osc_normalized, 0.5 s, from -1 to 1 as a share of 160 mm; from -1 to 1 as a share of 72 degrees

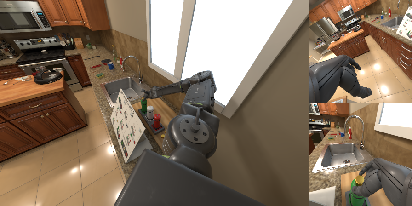R 441 -625 1090, 54 19 -82, 32 -95 0, 20, tips 13 17 104, 12 62 106, 5 36 61, -8 34 54, -18 33 47. L 426 346 1253, -9 -24 -97, -94 34 0, 37, tips 12 -5 104, 13 -73 106, 5 -37 62, -9 -34 55, -18 -33 50. Base. Head -65 42. Camera 87 -77 1620, 32 -68 -67, -91 -42 0

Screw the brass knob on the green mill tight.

[-0.005, 0.022, -0.024, 0.067, -0.095, 0.150, 0.52, 0.000, 0.000, 0.000, 0.000, 0.000, 0.000, 0.000, 0.000, 0.000, 0.000, 0.000, 0.000, 0.000, 0.001, 0.012, 0.002, -0.003, 0.000, 0.000, 0.000, 0.000, 0.09, 0.000, 0.000, 0.000, 0.000, 0.000, 0.000, 0.000, 0.000, 0.000, 0.000, 0.000, 0.000, 0.000, 0.000, 0.000, 0.000, 0.000, 0.000, 0.000, 0.000]
